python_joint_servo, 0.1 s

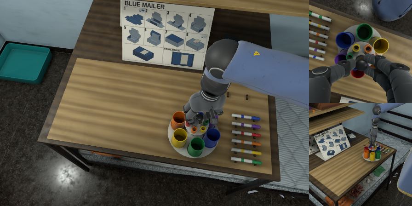R joints 117 59 -123 125 -74 6 58, 605 -365 997, 0 1 -100, -8 100 1, 16, tips 0 -21 176, 15 17 178, -15 19 177. Torso joints 737. Base. Camera 268 -207 1797, 44 1 -90, 0 -100 -1
arm.servo_j([2.046, 1.023, -2.154, 2.178, -1.295, 0.102, 1.014])
arm.gripper.move(0.016)
arm.move_thumb(0.000, -0.021, 0.176)
arm.move_index(0.015, 0.017, 0.178)
arm.move_middle(-0.015, 0.019, 0.177)
torso.move(0.737)
base.move(0.000, 0.000, 0.000)

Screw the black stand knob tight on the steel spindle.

arm.servo_j([2.044, 1.029, -2.146, 2.184, -1.298, 0.092, 1.417])
arm.gripper.move(0.001)
arm.move_thumb(0.000, -0.010, 0.173)
arm.move_index(0.015, 0.009, 0.175)
arm.move_middle(-0.015, 0.012, 0.175)
